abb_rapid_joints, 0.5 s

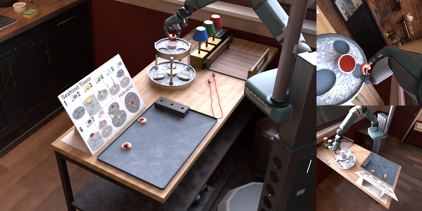R joints -23 42 80 18 -24, 701 269 1092, 18 -20 -96, 74 67 0, 24, tips 14 20 124, 15 74 126, 6 44 67. Torso joints 744. Base. Camera -990 1106 2016, 73 -33 -60, -41 -91 -1
MoveAbsJ [-22.8,42.2,80.1,18.2,-24.4], vmax, fine, tool0;
g_MoveTo 24.4;
Set_thumb [14.1,19.7,124.2];
Set_index [15.2,73.8,125.5];
Set_middle [6.3,44.4,67.3];
Set_torso [744.5];
Set_base [0.0,0.0,0.0];

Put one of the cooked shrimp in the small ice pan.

MoveAbsJ [-22.8,44.7,80.9,14.9,-24.4], vmax, fine, tool0;
g_MoveTo 9.8;
Set_thumb [14.6,21.7,124.2];
Set_index [15.7,71.3,125.5];
Set_middle [6.4,44.5,67.2];
Set_base [-0.3,0.0,0.0];
